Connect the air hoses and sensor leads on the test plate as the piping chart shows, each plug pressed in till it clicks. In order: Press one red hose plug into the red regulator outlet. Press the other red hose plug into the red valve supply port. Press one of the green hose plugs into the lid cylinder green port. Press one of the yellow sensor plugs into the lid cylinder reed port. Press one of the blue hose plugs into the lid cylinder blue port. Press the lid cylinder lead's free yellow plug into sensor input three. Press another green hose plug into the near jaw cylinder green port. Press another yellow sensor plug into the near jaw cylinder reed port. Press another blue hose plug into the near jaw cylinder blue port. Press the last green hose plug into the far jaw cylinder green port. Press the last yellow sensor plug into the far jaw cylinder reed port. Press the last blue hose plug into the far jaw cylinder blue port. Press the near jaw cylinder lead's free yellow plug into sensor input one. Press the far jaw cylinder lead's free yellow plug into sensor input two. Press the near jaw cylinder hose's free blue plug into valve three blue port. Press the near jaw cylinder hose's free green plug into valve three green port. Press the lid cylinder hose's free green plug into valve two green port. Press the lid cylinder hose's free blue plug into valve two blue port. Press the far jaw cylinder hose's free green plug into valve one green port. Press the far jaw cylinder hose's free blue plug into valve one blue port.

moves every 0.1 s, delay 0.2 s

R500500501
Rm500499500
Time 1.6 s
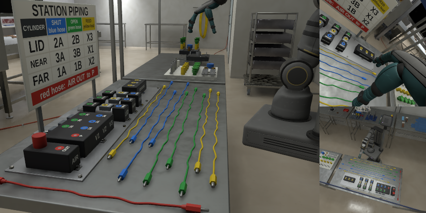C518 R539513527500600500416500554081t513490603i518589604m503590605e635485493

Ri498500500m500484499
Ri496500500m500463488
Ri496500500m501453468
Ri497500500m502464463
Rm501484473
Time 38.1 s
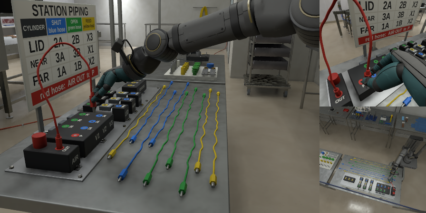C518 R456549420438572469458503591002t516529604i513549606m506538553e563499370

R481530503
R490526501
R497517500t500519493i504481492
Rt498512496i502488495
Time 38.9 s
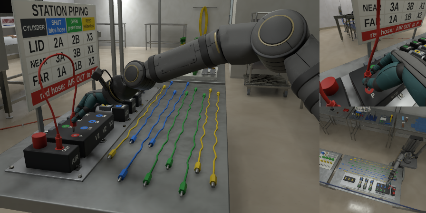C518 R444563423434569470459500591003t515528604i513549606m506538553e552510376

hold
hold
hold
hold
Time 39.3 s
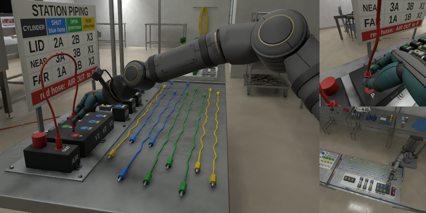C518 R444563423434569470459500591003t514528604i514549606m506538553e552510376

R500500500503500500500
R500500500506500500500
R500501499509500499500
R500501499509500499500
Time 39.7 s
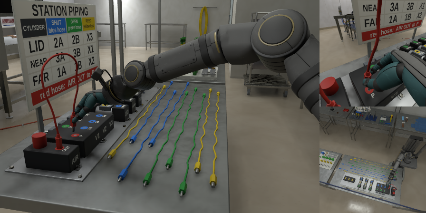C518 R444563423434569470459500591003t514528604i514549606m506538553e552510376

R500501499509500499500
R500500500508500499500
hold
hold
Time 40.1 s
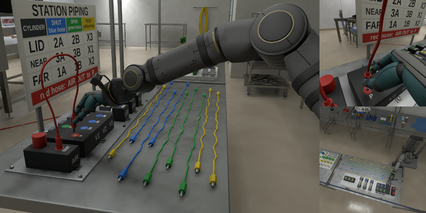C518 R444564423435573478459490591003t514528604i514549606m506538553e551507373

hold
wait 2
Rt502511496
hold
hold
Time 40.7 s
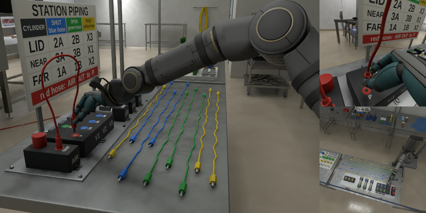C518 R444564423435574481459486590003t514528604i514549606m506538553e550506372

hold
R501503498
R502506497
R502509497
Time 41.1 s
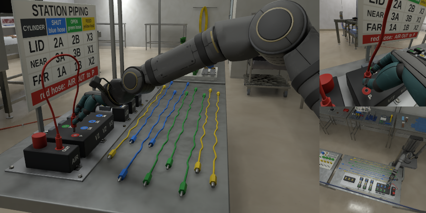C518 R444564423435574481459486590003t515528604i514549606m506538553e550506372

R501509499
R500506500
hold
hold
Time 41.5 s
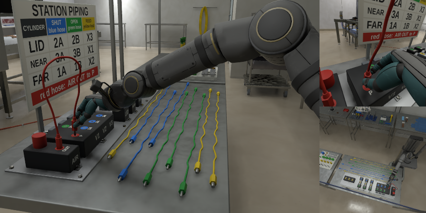C518 R445566422435574481459486590003t515528604i514549606m506538553e550506372

hold
hold
hold
hold
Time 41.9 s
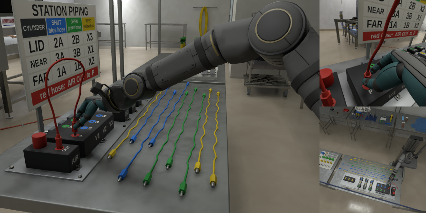C518 R445567422435574481459486590003t515528604i514549606m506538553e550507372

hold
Rt500514495i501487495
R500501500499500499500t500515495i501486495
R499501500498500498500i502486495
R499502501497500498500t501515495
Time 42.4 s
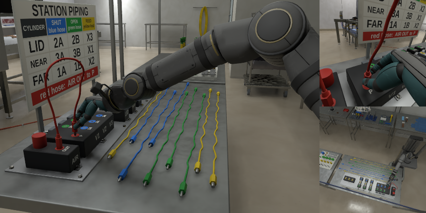C518 R445567422435574481459486590003t514528604i514549606m506538553e550507372

R499502501497500498500t501518493i503482493
R499502501498500498500t502521492i504479491
R499502500498500498500t503523490i505477489
R499502500498500498500t503526488i506474487
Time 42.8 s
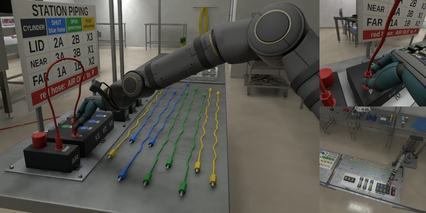C518 R445567422437575479458490590002t514529604i513549606m506538553e550507372

R499502500498500498500t503528486i506471485
R499503501498500498500t503529484i507470483
R499507500t503529485
R499512499
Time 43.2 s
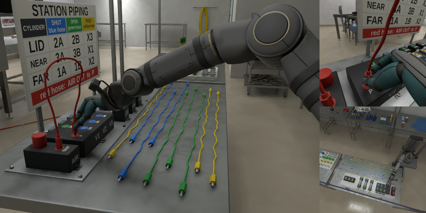C518 R445567423438575478458492591002t514529604i513549606m506538553e549508373

R499516498
R499517498
R499515497
R499514497499500498500
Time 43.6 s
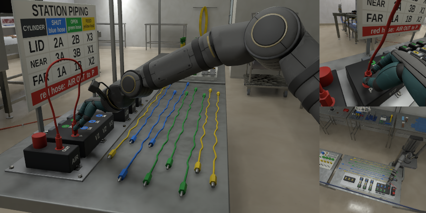C518 R444569423439576477458494591001t515530604i513549606m506538553e548509373

R498508497t498528486
R499506497
hold
hold
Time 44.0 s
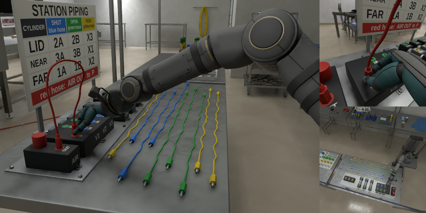C518 R445572422439576477459494591000t517531603i513549606m506538553e548510373

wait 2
R500501499
R500499500
R500497501
R500496500t499526486i507468482
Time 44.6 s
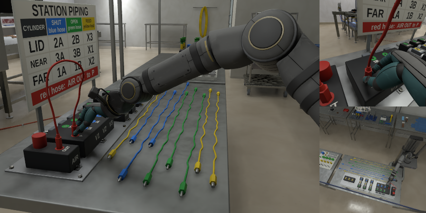C518 R444573422439576477459494591000t516531603i513550606m506538553e548510373

Rt498524488i506470484
R500497500t497520491i505474488
Rt499523489i506472485
Rt500526487i506469483
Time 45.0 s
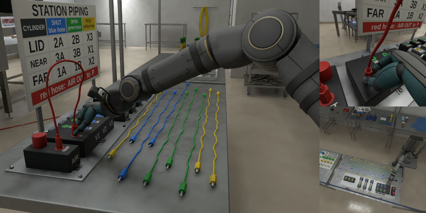C518 R444572422440576477458495591001t515531604i513550606m506538553e548510373

Rt501527486i507468482
hold
Rt500521491i505475488
R500499501t500508497i502491497
Rt500499500i500501500
R501499502t500499500
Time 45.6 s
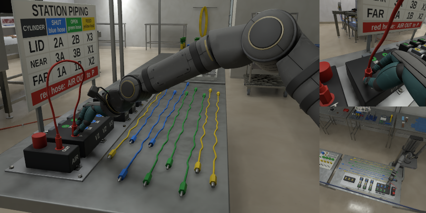C518 R444572422440576477458495591001t514530604i513550606m506538553e548510373

R503497503t500499500i500502500
R507490504t500499500i500502500
R512480505t500496500i500506500m500500501
R516466506t499495500m500500502
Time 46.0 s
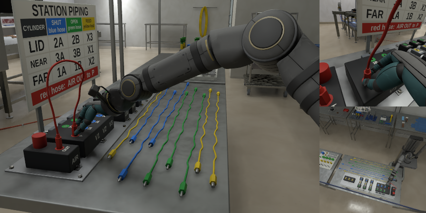C518 R445571423440576477458494591006t514527604i513552606m506538553e548510374

R520456505500499499500t499496500i499503499m500499506
R525453500504497496500m500500505
R531458493508494493500m500499504
R533471485511492489500m500500502
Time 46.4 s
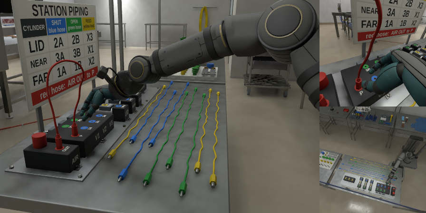C518 R451559425440577477458494591012t513522604i513557605m506537556e554506373

R534483480513491487500m499500502
R533491477514491486500
R534494476514490485500m500500502
R534495475514490485500m500500502
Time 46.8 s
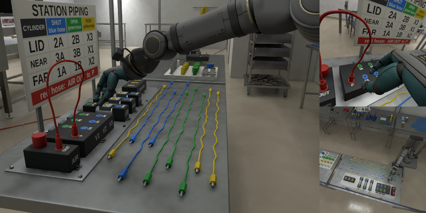C518 R463550421452586484449488585012t513522604i512557605m505537560e563496366

R535495475514490485500
R536494474514491486500
R536494474514491486500m500500501
R530496478511492488500
